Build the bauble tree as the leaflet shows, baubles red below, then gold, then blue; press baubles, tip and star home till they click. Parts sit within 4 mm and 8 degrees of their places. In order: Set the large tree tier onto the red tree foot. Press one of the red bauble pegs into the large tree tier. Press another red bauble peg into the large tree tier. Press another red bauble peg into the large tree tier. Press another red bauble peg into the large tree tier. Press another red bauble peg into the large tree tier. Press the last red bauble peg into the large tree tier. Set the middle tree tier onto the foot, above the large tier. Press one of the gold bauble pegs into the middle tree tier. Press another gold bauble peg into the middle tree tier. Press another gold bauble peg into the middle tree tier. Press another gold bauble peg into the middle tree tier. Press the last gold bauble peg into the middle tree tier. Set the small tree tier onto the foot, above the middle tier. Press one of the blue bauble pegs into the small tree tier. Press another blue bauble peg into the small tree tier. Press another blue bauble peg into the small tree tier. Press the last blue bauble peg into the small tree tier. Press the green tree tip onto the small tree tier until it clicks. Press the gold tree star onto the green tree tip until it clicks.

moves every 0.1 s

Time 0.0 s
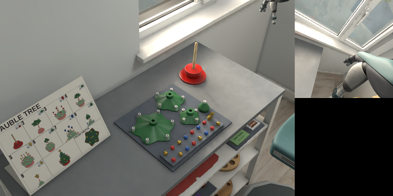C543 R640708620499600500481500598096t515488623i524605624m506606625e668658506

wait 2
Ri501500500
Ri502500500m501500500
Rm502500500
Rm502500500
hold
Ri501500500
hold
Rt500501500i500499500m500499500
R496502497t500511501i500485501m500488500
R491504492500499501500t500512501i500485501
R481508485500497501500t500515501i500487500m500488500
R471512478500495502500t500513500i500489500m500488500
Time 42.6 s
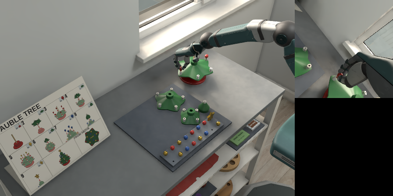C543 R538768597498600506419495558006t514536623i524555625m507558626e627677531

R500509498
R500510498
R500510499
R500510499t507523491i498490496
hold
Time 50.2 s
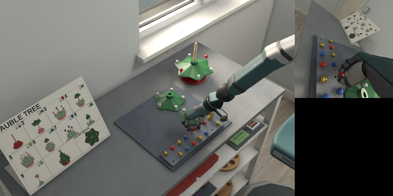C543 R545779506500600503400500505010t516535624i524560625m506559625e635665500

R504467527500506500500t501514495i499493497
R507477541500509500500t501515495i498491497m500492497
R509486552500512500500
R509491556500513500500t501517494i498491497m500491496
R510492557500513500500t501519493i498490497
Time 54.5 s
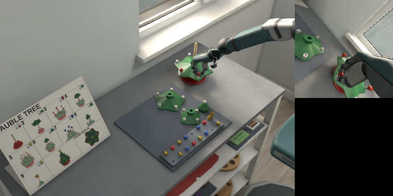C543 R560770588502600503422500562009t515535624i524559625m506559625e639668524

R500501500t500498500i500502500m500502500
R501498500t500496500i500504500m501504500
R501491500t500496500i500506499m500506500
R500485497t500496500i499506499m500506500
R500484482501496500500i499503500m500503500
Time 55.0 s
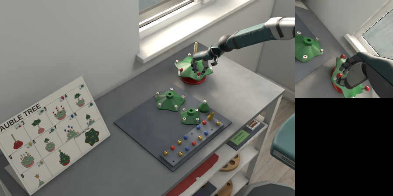C543 R560766587502600503421500562021t515529624i524565625m506565625e640667522

R500488466501493499500t500499500
R500496453501490499500
R500504446501488499500
R500509443502487499500
R500509442502486499500
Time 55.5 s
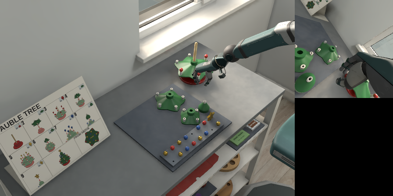C543 R560766562503600507410499545022t515529624i523565625m506566625e646662512

R499510441501486499500
R499510440501485499500
R499510440501485499500
R499510440501484499500
R499512440501484500500
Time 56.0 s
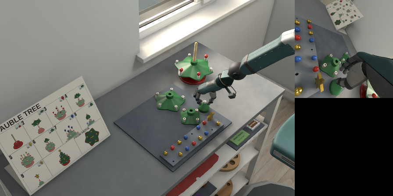C543 R560771533502599511402500519022t515529624i523565625m506566625e650660504

R499515444501485500500
R499524459501489500500
R499531477500494500500
R499529489
R499519495
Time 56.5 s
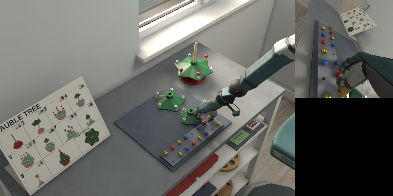C543 R560784519501599512400500505022t515529624i523565625m506566625e643662503

R500509498
R500503499
hold
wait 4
Rt500505500i500495500m500496500
hold
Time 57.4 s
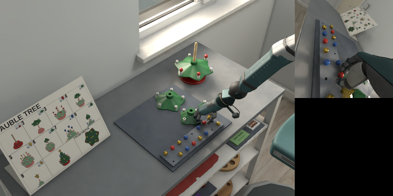C543 R560785519500599512400500505020t515529624i523564626m507565625e641663503

Rt500505500i500495500m500496500
Rt500504500i500494500m500496500
Rt500499500i500499500m500496500
Rm500495500
Rt501507498i499496498m500499499
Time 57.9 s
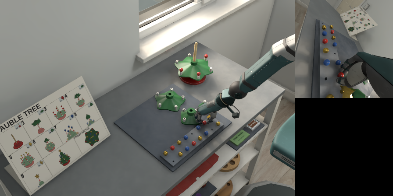C543 R560785519500599512400500505014t515531625i524560626m507560625e641663503

Rt501515496i499492498m500497498
Rt502518494i499491497m499496497
Rt501516495m499495497
R500496500t502515495m499494497
R500488500i498491497
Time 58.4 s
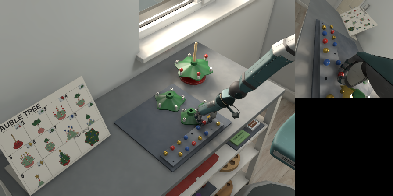C543 R560785519500599512400500505010t515534624i524559626m506559624e642662503

R501477505500501500500m500495498
R503467514500503500500
R505467527500507500500
R508476542500511500500
R510486552500513500500t502516495i498490497m500494498
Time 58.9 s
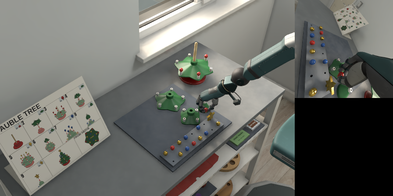C543 R562772526501599512401499512010t515535624i524559626m506559624e653659503

R511491556500514499500t503518494i498488496m500493497
R511492558500514500500t503520493m500492497
R512493559501514500500
R513493559501513500500
R513493559501513499500i497487495
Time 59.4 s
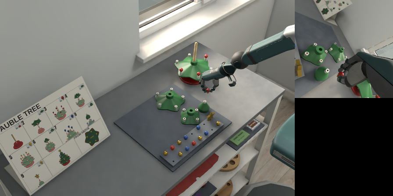C543 R568767557504599511408500539009t515535624i525559626m506559625e653660507

R513493559501512500500
R513493559501512500500
R513493559501511500500
R513493559500511500500
R513494557500510500500
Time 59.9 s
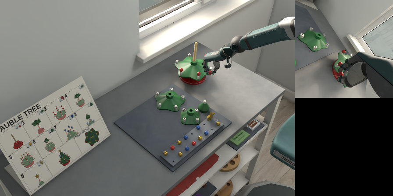C543 R573763582506599510417500555008t515535624i525559626m506559625e649662516

R512496553501509500500
R510501541501506500500
R507509525501504500500
R504511511
R502507503t503513496i497490497m500496498
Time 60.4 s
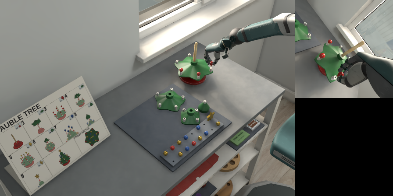C543 R577765602508599509424500565008t515535624i525559626m506559625e646665524

hold
Ri497490496
Rt503514495
hold
hold
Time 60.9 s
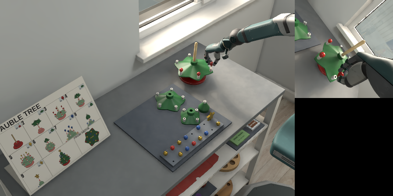C543 R577765602508599509424500565009t515534624i525559626m506559625e646665525

hold
R500504501
R500508501500501501500
R500511500
R500509500
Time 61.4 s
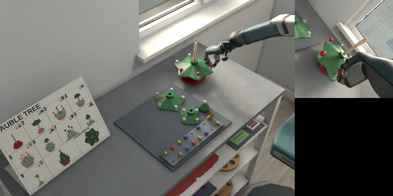C543 R577768602507599509425499566009t515534624i525559626m506559624e645666526

R500505500
Rt504516495i497489496m500495498
Rt504519494i497488496m500494498
Rt504521492i497487495m499493497
R500503500t505524491i496485494m499492497
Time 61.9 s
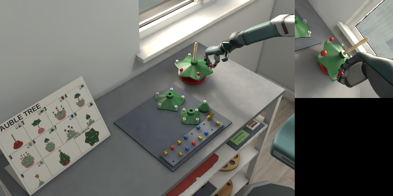C543 R577769602507599509425499566009t515535624i525559626m506558624e645666526

R500504500t505526489i496483493m499490496
R501506500t505527489
R501507500
R501509500m500491495
R501510500
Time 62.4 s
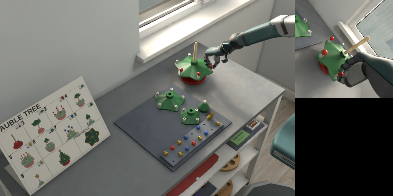C543 R578770602507599510425499566008t515535624i525559626m506558624e645666526

R500508500
R500507500
hold
hold
R501504500t504521492i496485494m500494498
R501502500t503516494i497488495m500496499
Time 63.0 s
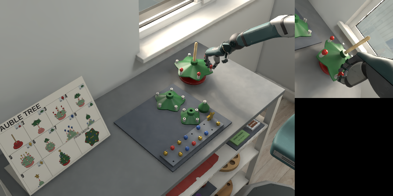C543 R578770602506599510425498566008t516535624i524559626m506558624e645667527

R500501500t503513496i497489496m500498500
R501500501t503511497i498491497m500498500
R502500507500501500500t502509497i498492497m500499499
R504500513500502500500t502508498i499493498m500499500
R504501519500503500500t502507498
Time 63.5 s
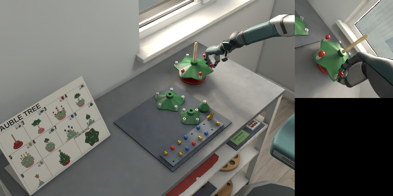C543 R578770605507599510426499567010t515534624i524559626m506559625e645667527

R503501522500503500500i499494498m500499500
R501501523500503500500t502507498m500500499
R499501524
R496501523500502500500t502506499
R494501522i499495498
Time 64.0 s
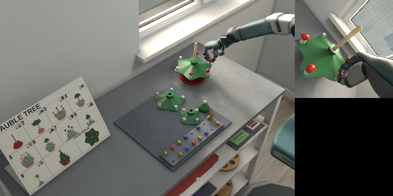C543 R578770617508599509429499570011t515533625i524558625m506559624e642671534

R492500521
R491500520t503507498i499496499
R490501517
R491501514
R494501508
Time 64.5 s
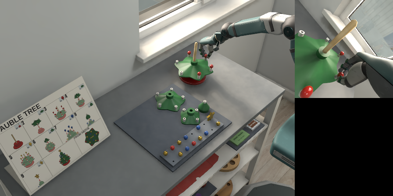C543 R573770625508599509429499571011t515533624i524559626m506560624e638676540

R498501503
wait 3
R501501500500500500500
hold
hold
Rt502504499i499496499
Rt501501500i500499500
Rt500499500i500501500m500501500
Rt500497500i500503500m500504500
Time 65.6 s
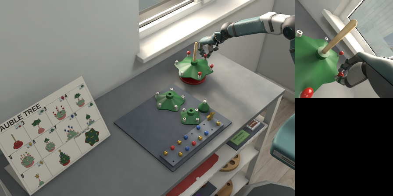C543 R573770626508599509429499571012t515532625i525560626m506560624e638676540

Rt500496500i500505500m500505500
hold
Ri500504500m500501500
R500499500
Ri499501500m500500501
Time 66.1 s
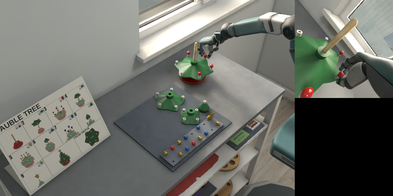C543 R573770626508599509429499571021t515529625i525566626m506564624e638676540

Rm500501501
R500499500
R499492500
R499484497
R501478487500499500500
R503479475500498500500
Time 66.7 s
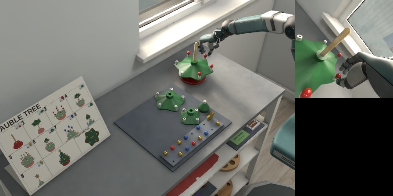C543 R573765624508599509429499570022t515528625i524566626m506565625e640674537

R505489460500497501500
R505500449499496501500
R504506444499495500500
R501508444498494500500
R498508443498493500500
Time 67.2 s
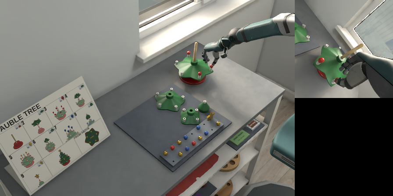C543 R575764599506599509424498565022t515528625i524566626m506565625e647665523

R495508443498492500500
R493507443498492500500
R490507443498491501500
R487507442499490501500
R484508442499489500500
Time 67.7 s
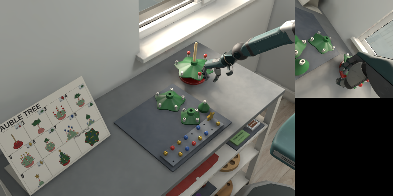C543 R572767573504600508416499554022t515528625i524566626m506565625e651661511

R482508443498488500500
R481508443498488500500
R481507443498488500500
R481507443498487500500
R480507442499487500500
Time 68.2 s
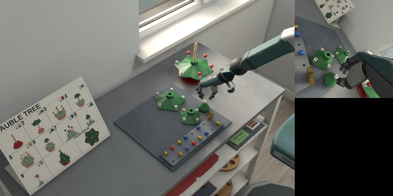C543 R564771545502600507406500535022t515528625i524566626m506565625e651660506

R480508441498487501500
R481508442498487501500
R481508442498487500500
R481507442498487500500
R481507441498487500500
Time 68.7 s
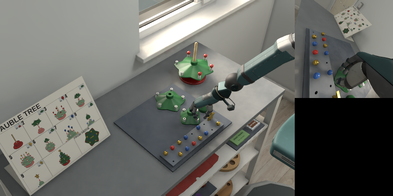C543 R554775515501600506401500510022t515528625i524566626m506565625e645661502

R481507441498488500500
R482508443498489500500
R486513453499491500500
R490518466499493501500
R494519480
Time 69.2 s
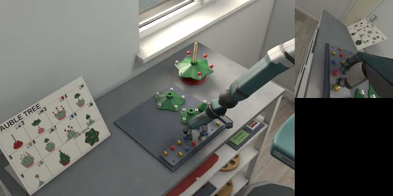C543 R546781491500600504400500492022t515528625i524566626m506565625e636665496

R497515491
R499508497
R500503499500500500500
hold
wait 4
Rt500506500i500493500m500495500
